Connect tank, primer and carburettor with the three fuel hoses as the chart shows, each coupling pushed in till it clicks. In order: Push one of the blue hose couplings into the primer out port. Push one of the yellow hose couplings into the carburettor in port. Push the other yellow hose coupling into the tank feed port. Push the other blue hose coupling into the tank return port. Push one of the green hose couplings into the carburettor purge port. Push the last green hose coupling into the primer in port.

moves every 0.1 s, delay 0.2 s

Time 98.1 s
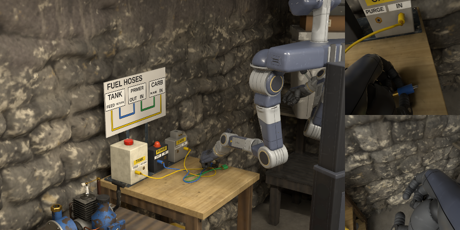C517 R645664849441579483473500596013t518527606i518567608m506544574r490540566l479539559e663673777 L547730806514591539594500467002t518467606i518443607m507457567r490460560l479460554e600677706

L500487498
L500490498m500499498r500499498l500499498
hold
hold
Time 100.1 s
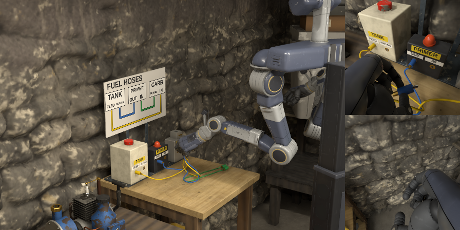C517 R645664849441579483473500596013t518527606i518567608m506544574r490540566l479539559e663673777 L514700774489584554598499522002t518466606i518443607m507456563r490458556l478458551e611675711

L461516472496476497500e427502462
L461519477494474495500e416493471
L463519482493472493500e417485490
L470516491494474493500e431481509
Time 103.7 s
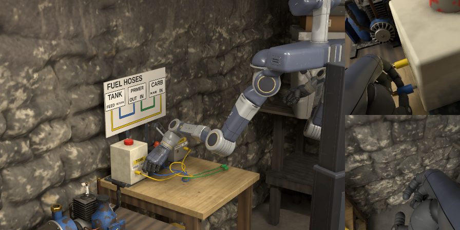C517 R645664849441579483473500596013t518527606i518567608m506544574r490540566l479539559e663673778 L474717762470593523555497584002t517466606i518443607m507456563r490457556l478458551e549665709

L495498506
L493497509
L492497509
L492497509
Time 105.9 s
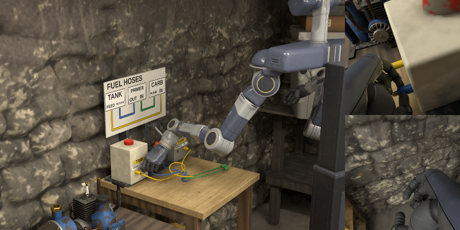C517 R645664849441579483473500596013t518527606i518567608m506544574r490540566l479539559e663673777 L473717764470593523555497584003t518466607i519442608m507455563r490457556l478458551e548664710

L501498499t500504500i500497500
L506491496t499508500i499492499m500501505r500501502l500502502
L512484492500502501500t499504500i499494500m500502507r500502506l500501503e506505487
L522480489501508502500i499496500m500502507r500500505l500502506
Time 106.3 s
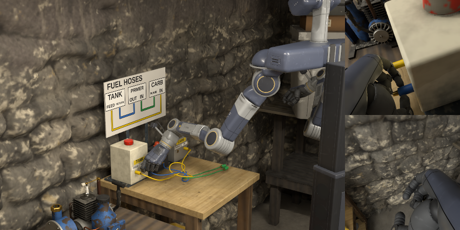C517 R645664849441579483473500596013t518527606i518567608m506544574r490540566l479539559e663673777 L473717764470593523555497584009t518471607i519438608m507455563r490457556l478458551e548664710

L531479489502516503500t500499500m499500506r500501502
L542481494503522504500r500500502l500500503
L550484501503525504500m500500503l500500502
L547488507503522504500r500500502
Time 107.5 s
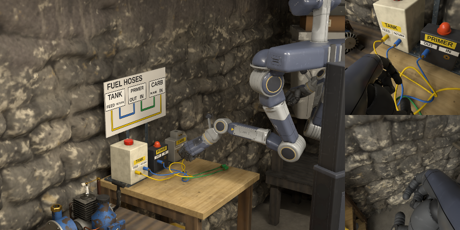C517 R645664850441579483473500596013t518527606i518567608m506544574r490540566l479539559e663673778 L524704770489587548597500523014t517474607i517433608m506457574r490460566l479461560e620671712

L548511524499522500500
L547513525499523500500
L546517525498524500500e499500481
L543520525497526501500e490504484
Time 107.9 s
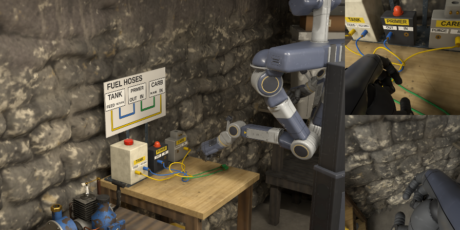C517 R645664849441579483473500596013t518527606i518567608m506544574r490540566l479539559e663673778 L546708780504588548600500491014t517474607i517433608m506457574r490460566l479461560e631666704

L533520521497526501500e480510485
L521519515497523501500
L511517509497517501500
L504514506499510500500
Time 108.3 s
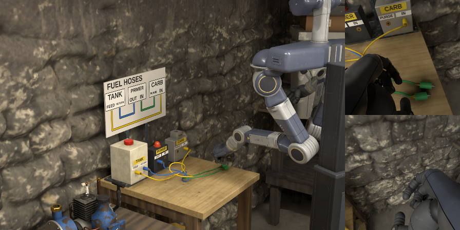C517 R645664850441579483473500596013t518527606i518567608m506544574r490540566l479539559e663673778 L563717790519590539589501455014t517474607i517433608m506457574r490460566l479461560e627667697

L501509502500505500500
L500503500
hold
hold
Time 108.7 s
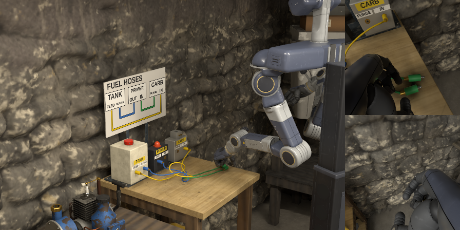C517 R645664849441579483473500596013t518527606i518567608m506544574r490540566l479539559e663673778 L565722792524591534582500443014t517474607i517433608m506457574r490460566l479461560e620671695

L500504503500503499500
L500509506500506499500
L500512505500505500500
L500512502501503500500
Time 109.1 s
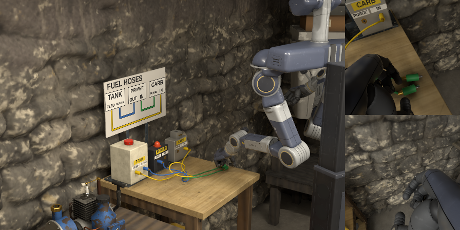C517 R645664849441579483473500596013t518527606i518567608m506544574r490540566l479539559e663673778 L566723792525591534581500441014t517474607i517433608m506457574r490460566l479461560e618672695

L501510500
L501508499
L502505497
L504503495
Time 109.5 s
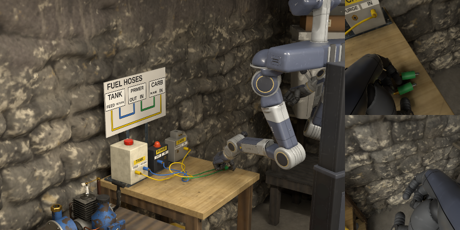C517 R645664849441579483473500596013t518527606i518567608m506544574r490540566l479539559e663673778 L566728794527590533578500437014t517474607i517433608m506457574r490460566l479461560e614673695

L506503495
L506503496i500501500
L503503497
hold
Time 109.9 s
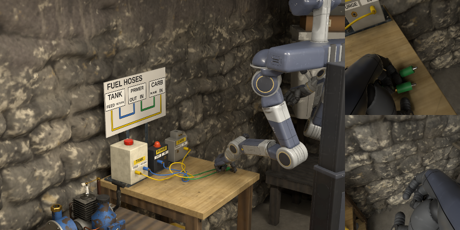C517 R645664849441579483473500596013t518527606i518567608m506544574r490540566l479539559e663673778 L567730793527590533578500437014t517474607i517433608m506457574r490460566l479461560e616672694

L501503499
hold
hold
L500502497498510499500t500496500i500504500
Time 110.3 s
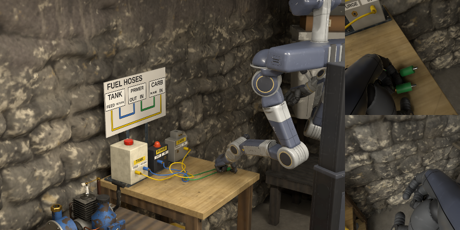C517 R645664849441579483473500596013t518527606i518567608m506544574r490540566l479539559e663673778 L568730792526590534578501437014t517474607i518434608m506457574r490460566l479461560e617672694

L499501496498518500500t500495500
L500501498499514500500i500504501
L499499499t500497500i501505500
Li501505500
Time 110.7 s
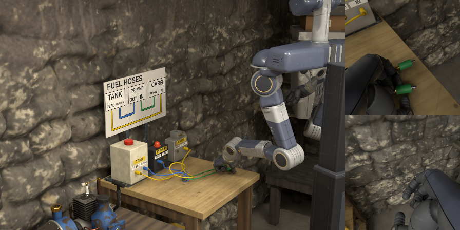C517 R645664849441579483473500596013t518527606i518567608m506544574r490540566l479539559e663673778 L567730791530591528567500426008t517470607i518437608m506457574r490460566l479461560e612673693

Lt500498500i501505500
Lt500501499i500501499
Lt501496497i501505497m500500499r500500499l500500499
Lt501491496i501509495m500500497r500500497l500500497
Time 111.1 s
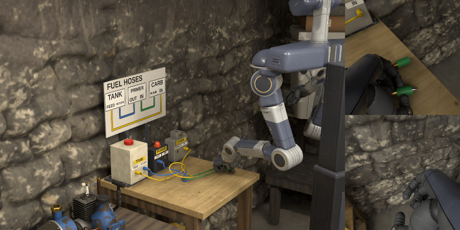C517 R645664849441579483473500596013t518527606i518567608m506544574r490540566l479539559e663673778 L567730791531591527566500425005t517468607i519441609m506457574r490460566l479461560e611674693

Lt501489495i502511494
Lm500500497r500500497l501500497
L500498499t501489495i502510495m500500497r500500497
L500496499m500500497l501499498
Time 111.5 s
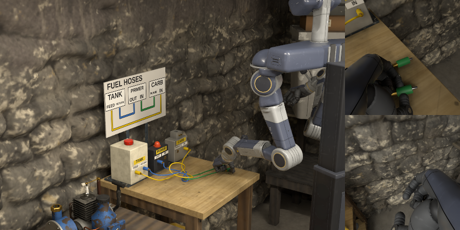C517 R645664849441579483473500596013t518527606i518567608m506544574r490540566l479539559e663673778 L567730791531591527566500425002t518467606i519443607m506457571r490460563l479461557e611674693

L500493499m500500497r500500497l500500498
L500490499m500500497l500500498
L501487499m500500497r500499497l500500498
L501487499
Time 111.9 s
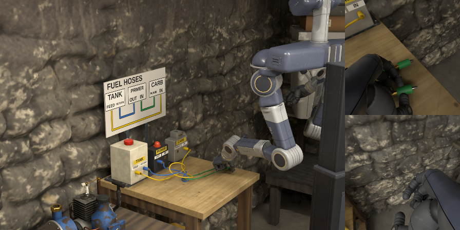C517 R645664849441579483473500596013t518527606i518567608m506544574r490540566l479539559e663673778 L567729791531591527566500425002t518466606i519442607m506456568r491460560l479460554e611674693

L500488499m500499497l500499498
L500493499r499499499
hold
hold
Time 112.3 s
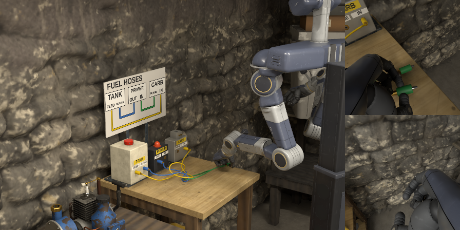C517 R645664849441579483473500596013t518527606i518567608m506544574r490540566l479539559e663673778 L567723791531591527566500425002t518466606i519442607m506456564r491459557l479460552e612673693

Lr500499499l500499499
hold
hold
Le495501498
Le490502494
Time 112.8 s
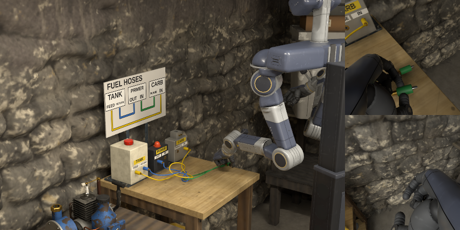C517 R645664849441579483473500596013t518527606i518567608m506544574r490540566l479539559e663673778 L567723791531591527566500425003t518466606i519442607m506455563r490458556l478458551e612673693

Le488502493
Le488502493
Le488501494
Le489501494
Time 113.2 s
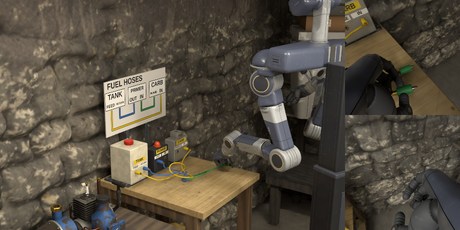C517 R645664849441579483473500596013t518527606i518567608m506544574r490540566l479539559e663673778 L568723791531591527566500425003t518466606i519442607m506455563r490458556l478458551e609674690

Le489501495
Le489501495
Le490500496
Le490500496
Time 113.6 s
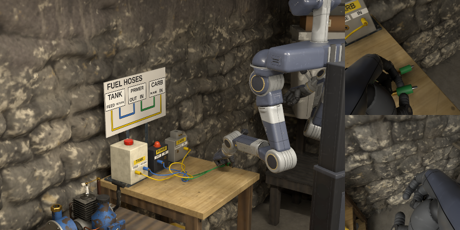C517 R645664849441579483473500596013t518527606i518567608m506544574r490540566l479539559e663673778 L567723791531591527566500425003t518466606i519442607m506455563r490458556l478458551e604674688

Le490500496
Le490501496
L499495500501495499500
L498488502501489498500
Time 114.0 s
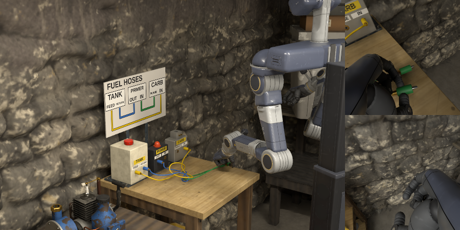C517 R645664849441579483473500596013t518527606i518567608m506544574r490540566l479539559e663673778 L567723791531591527566500425003t518466606i519442607m506455563r490458556l478458551e600674685

L494483504502481498500
L491482505503474497500
L486483506503470496500e495502507
L482484508503469496500
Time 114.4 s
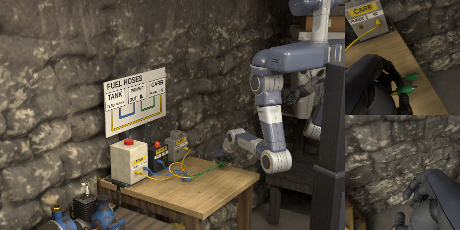C517 R645664849441579483473500596013t518527606i518567608m506544574r490540566l479539559e663673778 L565718793527589535580499440003t518466606i519442607m506455563r490458556l478458551e599674685

L478486510502469496500
L474489510501469496500
L473492511501469495500
L471495511500469494500
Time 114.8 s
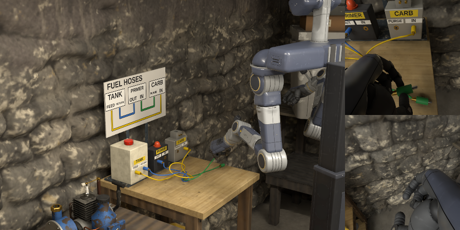C517 R645664849441579483473500596013t518527606i518567608m506544574r490540566l479539559e663673778 L556711798513587548598495482003t518466606i519442607m506455563r490458556l478458551e596676690

L470496511499469494500
L469498512499470493500
L469501512499471491500
L469503512499471490500
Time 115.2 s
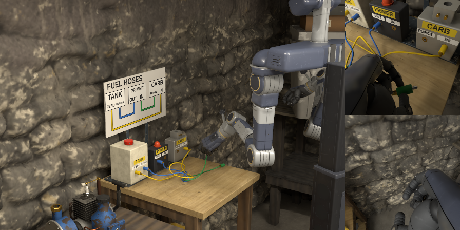C517 R645664849441579483473500596013t518527606i518567608m506544574r490540566l479539559e663673778 L543709803497586550595486528003t518466606i519442607m506455563r490458556l478458551e589678707

L471505512500471489500
L472507511501471489500
L476508509502474489500
L480508506503479490500
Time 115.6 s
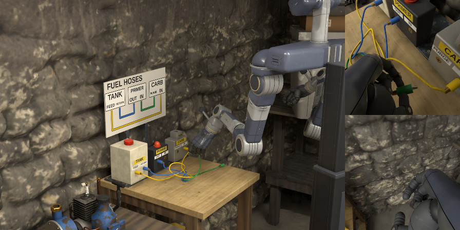C517 R645664850441579483473500596013t518527606i518567608m506544574r490540566l479539559e663673778 L531711808490588547575475562003t518466606i519442607m506455563r490458556l478458551e580674727

L484508504503485493500
L487508504502492497500
L492506502501497499500
L497502500
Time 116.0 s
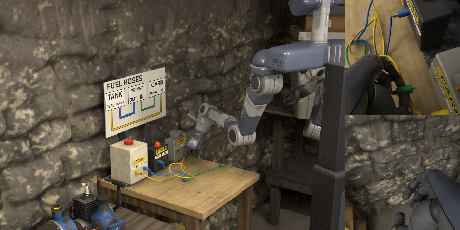C517 R645664850441579483473500596013t518527606i518567608m506544574r490540566l479539559e663673777 L522715812488588546547464581003t518466606i519442607m506455563r490458556l478458551e575667740

hold
hold
L495499502500499500500
L491500505500498499500
L490499506
